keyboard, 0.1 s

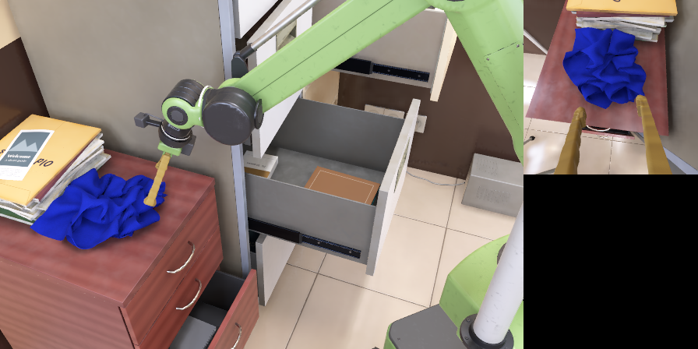R -268 780 873, -40 91 12, 9 -8 99, 96. Camera 1112, -2 66 75, 100 3 0

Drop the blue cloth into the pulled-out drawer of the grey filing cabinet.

> a22 r2 w2 k1 e3 j1
